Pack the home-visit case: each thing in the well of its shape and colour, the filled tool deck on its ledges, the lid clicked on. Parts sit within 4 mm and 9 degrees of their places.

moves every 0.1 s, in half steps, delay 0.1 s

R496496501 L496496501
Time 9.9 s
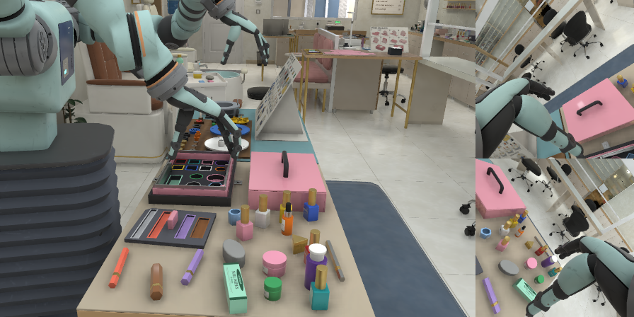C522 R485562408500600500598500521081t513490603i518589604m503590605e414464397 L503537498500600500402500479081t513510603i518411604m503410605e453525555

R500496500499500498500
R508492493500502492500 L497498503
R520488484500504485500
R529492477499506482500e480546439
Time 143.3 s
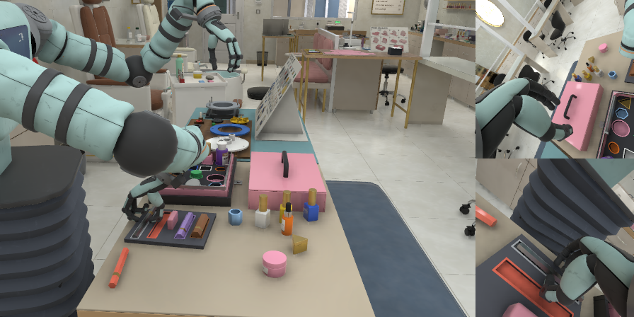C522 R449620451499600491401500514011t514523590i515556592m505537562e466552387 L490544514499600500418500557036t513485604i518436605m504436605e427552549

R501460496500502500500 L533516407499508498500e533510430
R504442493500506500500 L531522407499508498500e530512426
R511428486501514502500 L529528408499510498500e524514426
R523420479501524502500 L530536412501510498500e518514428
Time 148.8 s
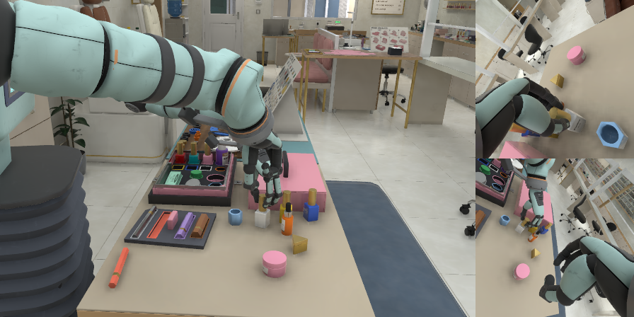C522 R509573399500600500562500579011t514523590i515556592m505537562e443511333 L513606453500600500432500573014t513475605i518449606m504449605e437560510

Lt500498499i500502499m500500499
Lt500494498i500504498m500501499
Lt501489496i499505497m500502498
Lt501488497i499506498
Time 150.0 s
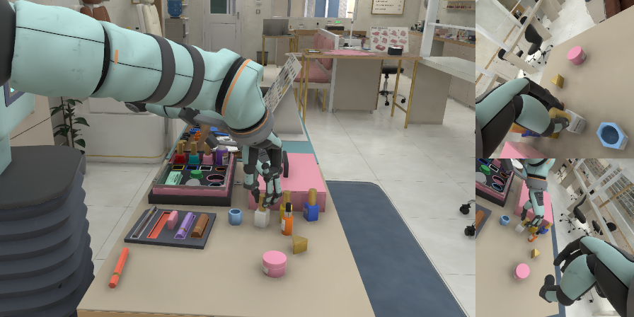C522 R509573399500600500562500579011t514523590i515556592m505537562e443511333 L513606452500600500432500573011t513474604i517450605m503450605e437560510

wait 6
Lt500490497
hold
hold
hold
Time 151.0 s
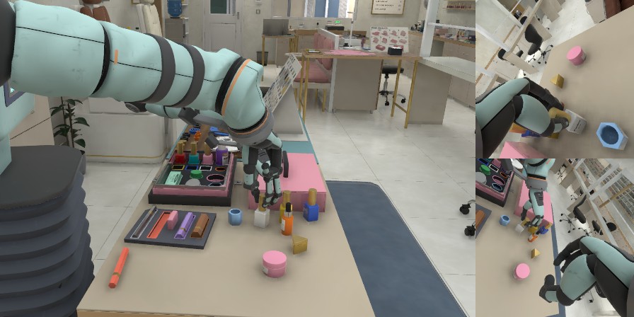C522 R509573399500600500562500579011t514523590i515556592m505537562e443511333 L513606453500600500432500573011t513474604i517450605m503450605e437560510

hold
L497478503t502490497
L495460506
L489444518498498501500
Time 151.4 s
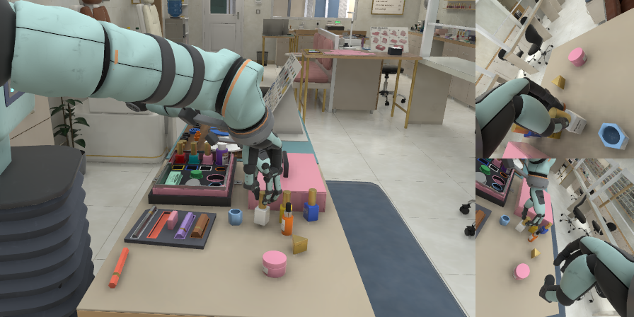C522 R509573399500600500562500579011t514523590i515556592m505537562e443511333 L513603453500600500432500573011t513474604i517450605m503450605e437560510

L483434532498494501500t501490497
L472434554499490502500t500490497
L464438574499488502500
L457446586499486504500
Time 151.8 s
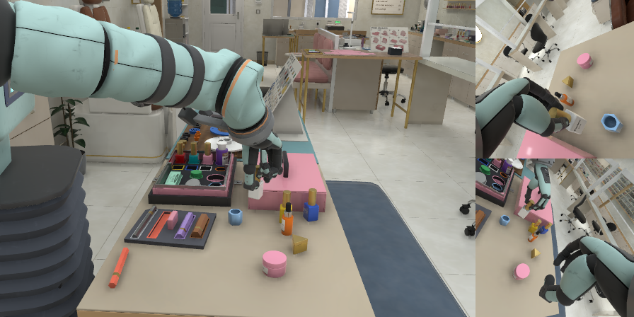C522 R509573399500600500561500579011t514523590i515556592m505537562e443511333 L509590461499600499428500569011t513474604i517450605m503450605e436559520

L455458593497484505500
L453468595497484505500
L452474598497484505500
L453482600497484505500
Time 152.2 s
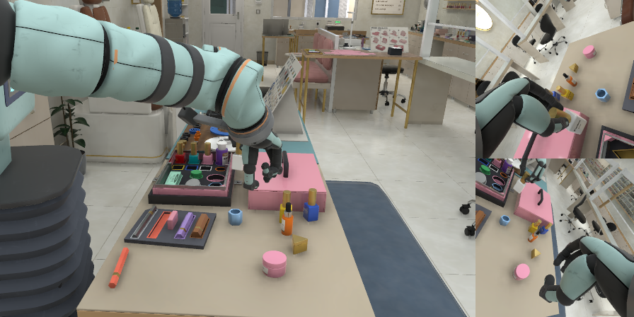C522 R509573400500600500561500579011t514523590i515556592m505537562e443511333 L499582481498600497420500560011t513474604i517450605m503450605e429560539

L453488600497484505500
L451492600498482507500
L451494600497482505500
L452496598497484505500e432496558
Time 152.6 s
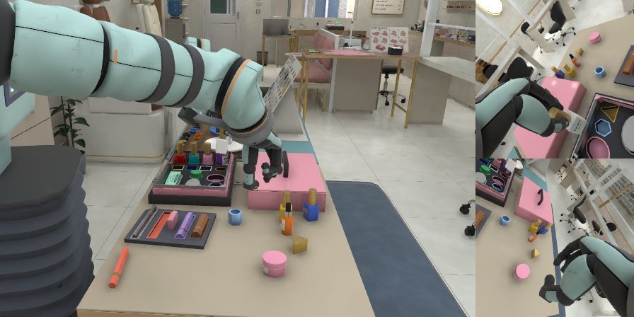C522 R509573400500600500561500579011t514523590i515556592m505537562e443511333 L489580503496600495413499549011t513474604i517450605m503450605e416559556

Re506494505 L453500593497484505500e433496549
L460506581499486504500e439496539
L468512566499488502500
R498498499 L479518542499492502500
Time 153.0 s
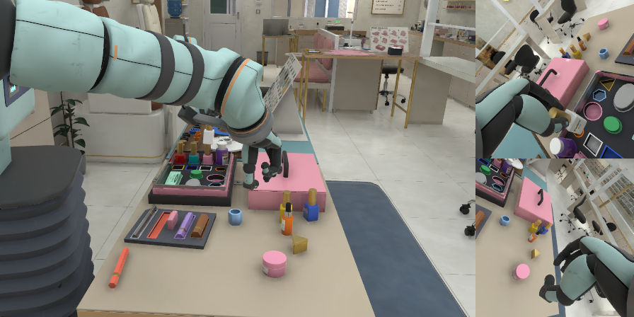C522 R509573400500600500561500579011t514523590i515556592m505537562e443510333 L480581522494600492408497539011t513474604i517450605m503450605e401558567

L489520520
L496512507
hold
hold
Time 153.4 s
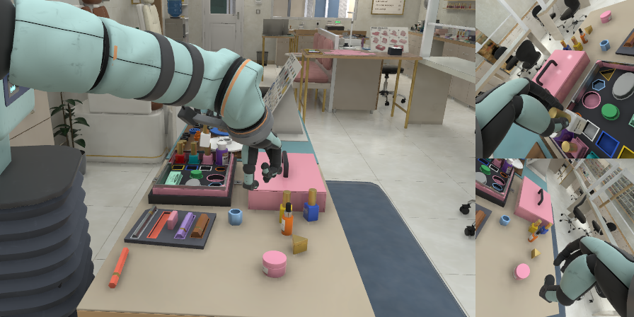C522 R509573400500600500562500579011t514523590i515556592m505537562e443510333 L478585526493599492407497537011t513474604i517450605m503450605e396559569

hold
L496508501
L498522501499500498500
L498534499
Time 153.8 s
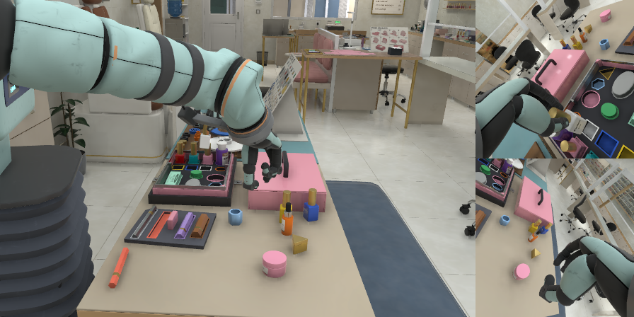C522 R509573400500600500561500579011t514523590i515556592m505537562e443510333 L478587526493599492407497537011t513474604i517450605m503450605e395560569

L498540499
L498542499499500498500
L498538501
L496530501
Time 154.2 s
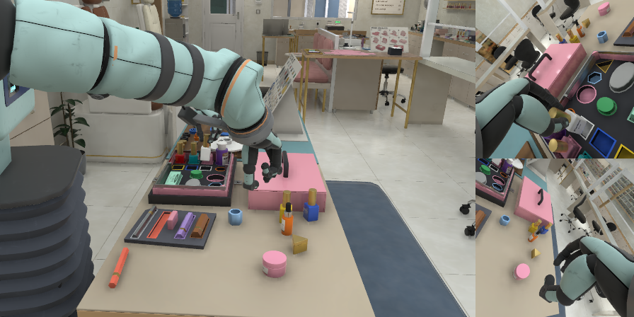C522 R509573400500600500562500579011t514523590i515556592m505537562e443510333 L478596526494599491407498537011t513474604i517450605m503450605e393565567

L498520499
L498512499
L498506501
L501500502
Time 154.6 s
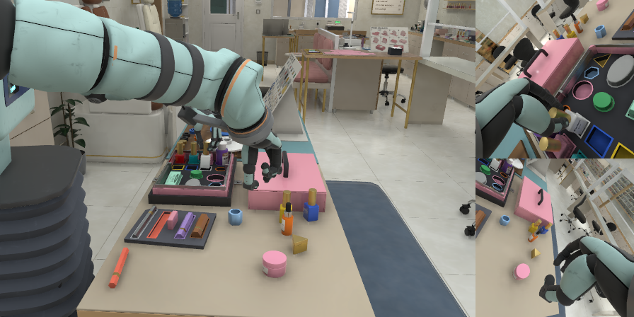C522 R509573400500600500562500579011t514523590i515556592m505537562e443510333 L478601526495599491407498537011t513474604i517450605m503450605e392568565

L501498504
L498500501503500497500
L494502495506500492500
L491504492509500489500
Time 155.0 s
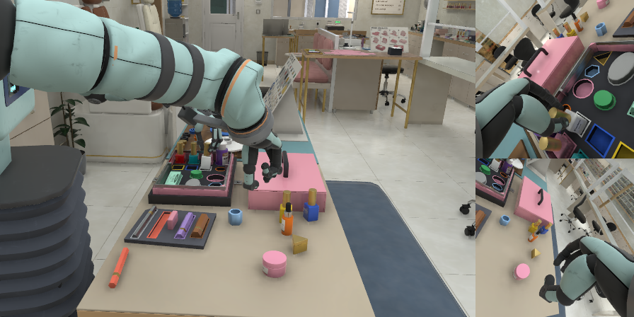C522 R509574400500600500562500579011t514523590i515556592m505537562e443510333 L478601526496600493407499537011t513474604i517450605m503450605e392568565

L490506495510500491500
L493502496
hold
hold
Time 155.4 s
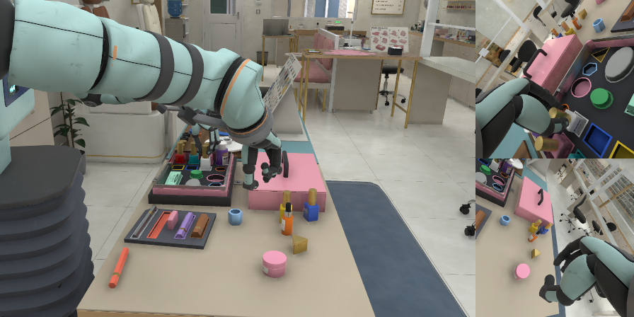C522 R509573399500600500562500579011t514523590i515556592m505537562e443510333 L477603525501600498407502537011t513474604i517450605m503450605e389570564

hold
hold
L498504501t501493498i500505498m500503499e498510492
L498508501t500497500i500502500m500501500
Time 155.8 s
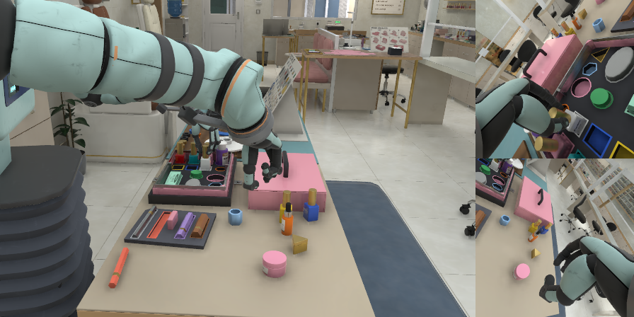C522 R509573400500600500562500579011t514523590i515556592m505537562e443510333 L477603525501600498407502537011t513474604i517450605m503450605e389570564

L498506501t500501500i500499500m500499500
L498500499t500501500i500499500m500499500
Lt500502500i500498500m500498500
L498492501t500502500i500497500m500497500
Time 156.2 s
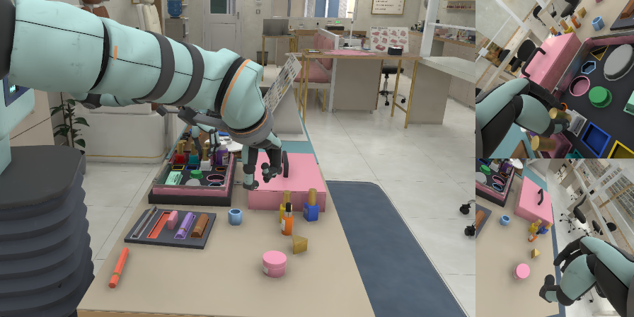C522 R509573400500600500562500579011t514523590i515556592m505537562e443510333 L477604525501600498407502537015t513476604i517449606m503449606e389572563

L498480501t500504500i500494500m500494500
L498468499t500504500
L504454493t500502500
L516444485500502500500
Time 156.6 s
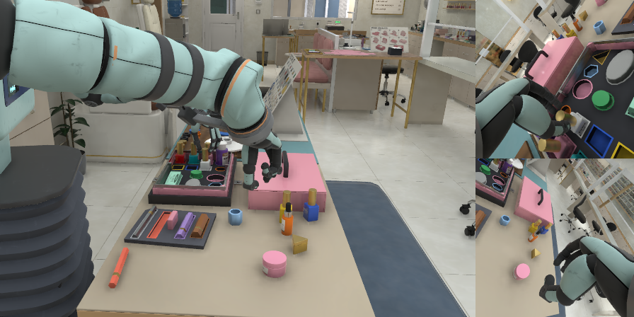C522 R509573400500600500562500579011t514523590i515556592m505537562e443510333 L477600525501600498407502537024t513480604i517443606m503443606e389570564

L535448464502504499500t500499500
L551460447502504501500
L554474444502504501500
L548488450502504501500
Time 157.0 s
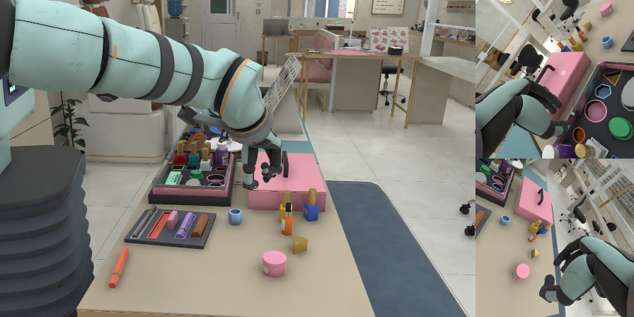C522 R509573400500600500562500579011t514523590i515556592m505537562e443510333 L487590516500600499408501540024t513479604i517442606m503443606e401566562

L531498466
L517504480499502498500
L505504490499502498500
hold
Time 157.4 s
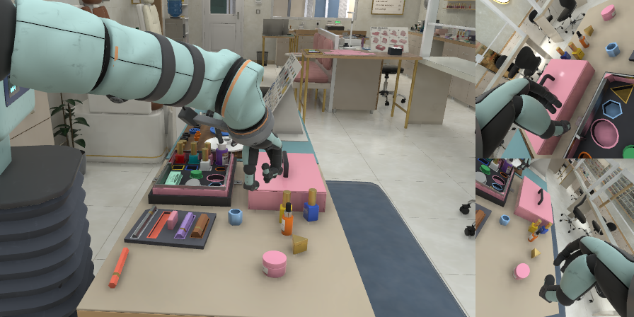C522 R509574399500600500562500579011t514523590i515556592m505537562e443510333 L493591509500600500409500542024t513479604i517442606m503443606e411565556

hold
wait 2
L499496502
hold
R498494501e502508501 Le505510496
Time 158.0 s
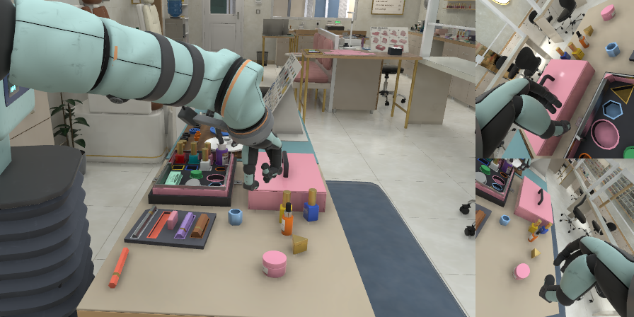C522 R509574399500600500562500579011t514523590i515556592m505537562e443510333 L493591509500600500409500542024t513479604i517442606m503443606e411565556

Re502512499 L498496501e508516500
Re502514499 Le512514505
R498494501e501516498 L498494501e513514509
Re501520498 Le516516510
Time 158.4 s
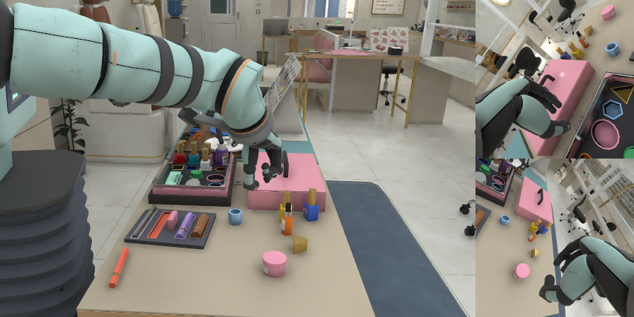C522 R509573399500600500562500579011t514523590i515556592m505537562e443512333 L493591509500600500409500542024t513479604i517442606m503443606e412568556

R496494501e501524498 Le518518511
Re501524498 L498494501e520520513
Re501528498 Le522520512
Re502530499 Le522520512
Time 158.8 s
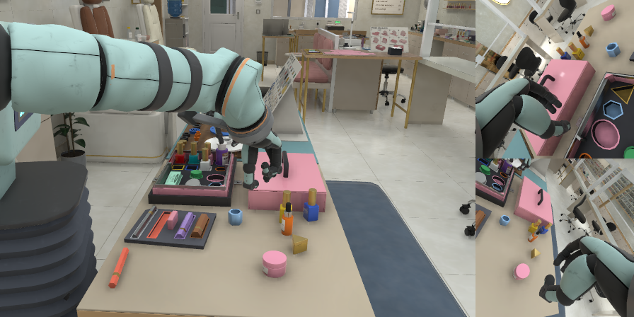C522 R509573399500600500562500579011t514523590i515556592m505537562e442517332 L493591509500600500409500542024t513479604i517442606m503443606e416572559

Re502530499 Le523518514
Re504532499 Le523520514
Re504532499 Le524520512
Re504534501 Le524518512
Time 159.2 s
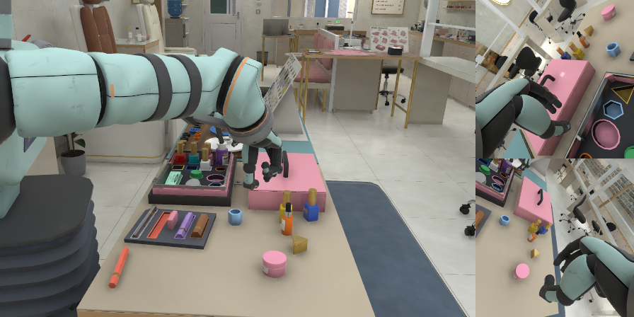C522 R509573399500600500562500579011t514523590i515556592m505537562e442523331 L493591509500600500409500542024t513479604i517442606m503443606e420576562

Re506534500 Le525516514
R498498501e507532502 Le522514512
R498498501e507528502 L496498501e519514509
Re507524502 Le516512506
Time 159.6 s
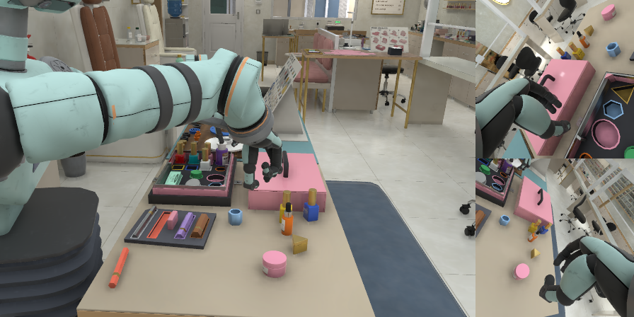C522 R509573400500600500562500579011t514523590i515556592m505537562e442530331 L493590509500600500409500542024t513479604i517442606m503443606e425580565

R496498501
R496500501e509514504 L498500501e509506502
Re509512504 Le508506500
hold
